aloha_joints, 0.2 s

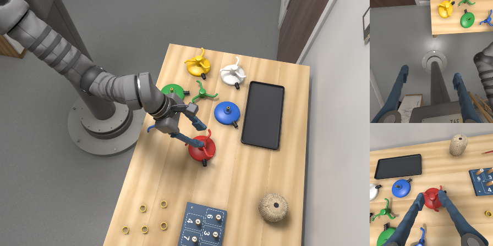R joints 33 8 30 101 140 128 110, 614 -481 112, 57 -6 -82, -9 -100 0, 38. L joints 114 19 -83 115 -100 113 -140, 340 -4 327, 0 0 -100, -37 -93 0, 124. Camera 619 -812 874, -6 43 -90, 100 7 -3
[1.997, 0.323, -1.455, 2.012, -1.745, 1.973, -2.443, 1.00, 0.582, 0.145, 0.516, 1.764, 2.439, 2.229, 1.927, 0.31]

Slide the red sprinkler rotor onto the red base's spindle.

[1.998, 0.323, -1.455, 2.012, -1.745, 1.974, -2.443, 1.00, 0.546, 0.254, 0.452, 1.888, 2.406, 2.465, 1.887, 0.31]
